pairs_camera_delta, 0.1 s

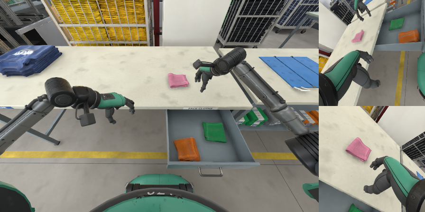R 216 -114 566, -1 62 79, -4 -79 62, 64, tips 15 7 125, 24 86 126, 6 86 125, -10 40 66, -21 39 60. L -155 42 451, 0 62 78, -76 51 -40, 67, tips 15 -6 124, 24 -88 125, 6 -88 125, -10 -40 66, -21 -39 60. Base. Head 0 45. Camera 1282, 0 -61 -79

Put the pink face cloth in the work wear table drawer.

R: position x=-22 y=-29 z=+22 rotation rx=+0.5 ry=+0.0 rz=+0.1 grip=+1 thumb thumb_x=+0 thumb_y=+0 thumb_z=+0 index index_x=+0 index_y=+0 index_z=+0 middle middle_x=+0 middle_y=-1 middle_z=+0 ring ring_x=+0 ring_y=-1 ring_z=+0 little little_x=+0 little_y=+0 little_z=+0 | L: rotation rx=+0.0 ry=+0.1 rz=+0.0 grip=+1 thumb thumb_x=-1 thumb_y=+0 thumb_z=+1 middle middle_x=+0 middle_y=+0 middle_z=+0 ring ring_x=+0 ring_y=+0 ring_z=+0 little little_x=+0 little_y=+0 little_z=+0 | base forward=+0 left=+0 turn_left=+0.0
